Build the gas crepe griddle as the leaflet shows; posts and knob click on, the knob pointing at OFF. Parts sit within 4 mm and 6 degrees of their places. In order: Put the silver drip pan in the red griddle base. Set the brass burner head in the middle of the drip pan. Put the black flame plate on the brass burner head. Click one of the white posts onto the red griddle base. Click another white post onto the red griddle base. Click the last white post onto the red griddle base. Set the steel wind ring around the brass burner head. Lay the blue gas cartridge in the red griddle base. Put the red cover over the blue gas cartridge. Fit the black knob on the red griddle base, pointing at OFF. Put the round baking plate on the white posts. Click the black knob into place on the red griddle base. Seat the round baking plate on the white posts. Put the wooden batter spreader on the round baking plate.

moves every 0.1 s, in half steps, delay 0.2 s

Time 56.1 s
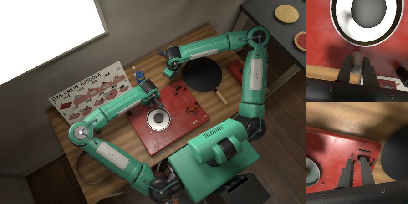C570 R518780391501600499559500581015e609709400 L486797357501600500415501447021e418724296

hold
L499500498
L499500496
hold
hold
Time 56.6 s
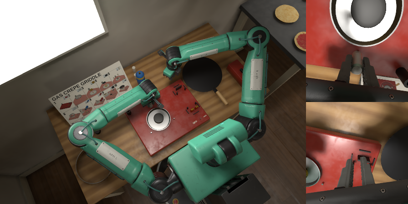C570 R518780391500600499559500581015e609709400 L486797357501600500415501447021e418724296

hold
L499504498
L499512498
L499514498
L500512500
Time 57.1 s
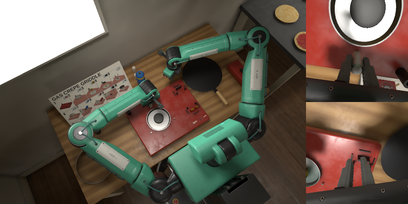C570 R518780391500600499559500581015e609709400 L485798357501600500415501447021e417725296

L502512499
L501512497
L501512497
L501512497
